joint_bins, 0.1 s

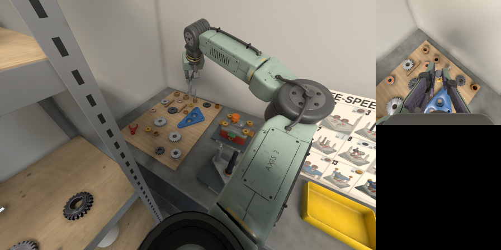R joints 45 111 -81 83 94 -73 30, 899 29 183, 52 11 -85, 22 -98 0, 14. Torso joints 619. Base. Head 3 44. Camera 238 4 492, 72 4 -69, 5 -100 0

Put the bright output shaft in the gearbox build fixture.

140 126 135 142 131 125 126 15 130 128 128 128 128 128
